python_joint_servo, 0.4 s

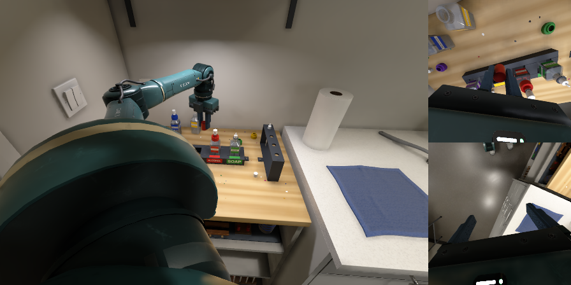R joints 123 33 -95 101 -60 98 -111, 401 -111 1240, 0 0 -100, 0 100 0, 110. L joints 34 81 -31 63 -99 90 4, 367 665 1003, 0 1 -100, 44 -90 -1, 24. Torso joints 477. Base. Head 60 38. Camera 72 75 1418, 40 68 -61, 87 -50 0
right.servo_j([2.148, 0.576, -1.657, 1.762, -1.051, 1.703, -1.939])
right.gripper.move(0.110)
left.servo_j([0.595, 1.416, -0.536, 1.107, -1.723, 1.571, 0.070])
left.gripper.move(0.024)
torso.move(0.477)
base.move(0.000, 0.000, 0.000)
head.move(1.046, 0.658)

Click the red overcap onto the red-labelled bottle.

left.servo_j([0.588, 1.519, -0.508, 1.396, -1.632, 1.648, 0.300])
left.gripper.move(0.019)
